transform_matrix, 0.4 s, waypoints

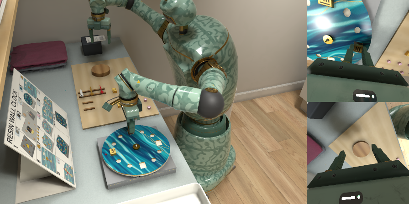R 502 -321 163, 1 0 -100, -92 40 -1, 80. L 500 301 78, -2 1 -100, 0 -100 -1, 25. Base. Camera 675 1110 820, -25 -76 -60, -95 31 1
right matrix: -0.399 -0.917 0.011 0.502 -0.917 0.399 0.001 -0.321 -0.005 -0.009 -1.000 0.163; gripper: 0.080
left matrix: 1.000 -0.001 -0.016 0.500 -0.001 -1.000 0.007 0.301 -0.016 -0.007 -1.000 0.078; gripper: 0.025
base: 0.000 0.000 0.000

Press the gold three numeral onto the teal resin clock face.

right matrix: -0.399 -0.917 0.011 0.502 -0.917 0.399 0.000 -0.321 -0.005 -0.010 -1.000 0.163
left matrix: 1.000 -0.001 -0.014 0.502 -0.001 -1.000 0.006 0.302 -0.014 -0.006 -1.000 0.073; gripper: 0.000
